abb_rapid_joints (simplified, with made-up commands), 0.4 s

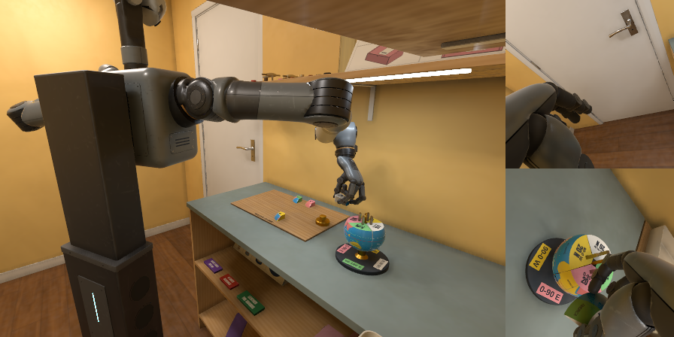R joints -10 90 -8 106 83 -98 134, 360 -534 183, -6 40 -92, -58 -76 -29, 17, tips 15 29 124, 27 80 109, 6 44 75, -14 68 121. L joints -30 75 55 131 84 -82 23, 416 443 438, 0 -1 -100, -100 -1 0, 96, tips 17 13 122, 29 -106 123, 6 -107 125, -18 -107 121. Torso joints 780. Base. Camera -483 -598 495, 88 41 -25, 42 -91 -1
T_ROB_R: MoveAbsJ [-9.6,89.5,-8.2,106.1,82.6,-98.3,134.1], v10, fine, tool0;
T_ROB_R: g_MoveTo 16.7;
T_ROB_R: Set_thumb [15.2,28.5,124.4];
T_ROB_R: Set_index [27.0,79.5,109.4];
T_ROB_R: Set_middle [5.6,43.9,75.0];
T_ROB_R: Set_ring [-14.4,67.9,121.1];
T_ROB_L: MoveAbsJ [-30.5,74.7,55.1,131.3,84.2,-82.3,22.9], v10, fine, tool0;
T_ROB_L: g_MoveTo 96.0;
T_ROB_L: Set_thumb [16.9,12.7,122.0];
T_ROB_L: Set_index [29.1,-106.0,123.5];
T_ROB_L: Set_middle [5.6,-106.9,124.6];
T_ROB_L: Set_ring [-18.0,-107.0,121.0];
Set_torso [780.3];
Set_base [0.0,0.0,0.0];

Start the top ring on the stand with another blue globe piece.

T_ROB_R: MoveAbsJ [-23.3,91.0,3.4,90.8,93.2,-96.0,145.8], v300, fine, tool0;
T_ROB_R: g_MoveTo 2.0;
T_ROB_R: Set_thumb [15.9,32.4,123.8];
T_ROB_R: Set_index [26.7,77.2,108.9];
T_ROB_R: Set_middle [5.6,44.0,75.3];
T_ROB_R: Set_ring [-14.1,67.8,121.1];
T_ROB_L: MoveAbsJ [-30.2,74.7,54.9,131.2,84.1,-82.5,22.9], v10, fine, tool0;
Set_torso [779.5];
